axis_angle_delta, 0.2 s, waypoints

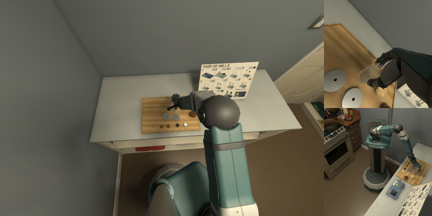R 268 586 91, 0 0 -100, 36 93 0, 50, tips 15 12 124, 24 77 125, 6 77 125. Base. Head 62 62. Camera -30 231 885, 22 42 -88, 88 -47 0

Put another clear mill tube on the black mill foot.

position: 1.1 -0.7 3.3; rotation: 0.00 0.01 -1.00 1.6; gripper: 3.5; thumb: 0.0 1.4 -0.2; index: -0.1 -0.7 -0.1; middle: 0.0 -0.8 -0.2
base: 0.0 0.0 0.0
